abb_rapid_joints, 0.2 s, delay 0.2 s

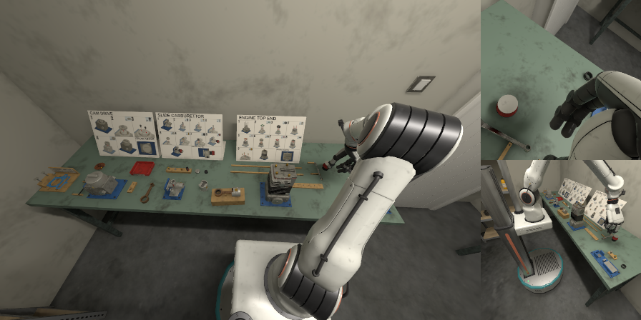R joints 29 28 100 -37 48 66, 578 -325 948, 6 28 -96, 1 -96 -28, 38, tips 21 37 177, 34 96 178, 9 96 178, -14 57 94, -30 55 84. Torso joints 569. Base. Head 3 49. Camera 19 159 1632, 65 4 -76, 5 -100 0
MoveAbsJ [29.5,27.8,99.8,-37.1,48.3,65.7], vmax, fine, tool0;
g_MoveTo 38.2;
Set_thumb [21.2,36.9,176.5];
Set_index [34.1,96.4,178.4];
Set_middle [9.0,96.3,178.2];
Set_ring [-14.2,56.8,93.5];
Set_little [-30.0,55.4,84.5];
Set_torso [569.4];
Set_base [0.0,0.0,0.0];
Set_head [3.1,49.5];

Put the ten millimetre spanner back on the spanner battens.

MoveAbsJ [31.3,22.8,99.9,-35.9,53.5,58.9], vmax, fine, tool0;
g_MoveTo 38.7;
Set_thumb [21.2,36.1,176.2];
Set_index [34.2,96.9,178.7];
Set_middle [9.1,96.5,177.9];
Set_ring [-14.2,56.3,92.6];
Set_little [-29.6,55.2,83.8];
Set_head [3.2,49.5];
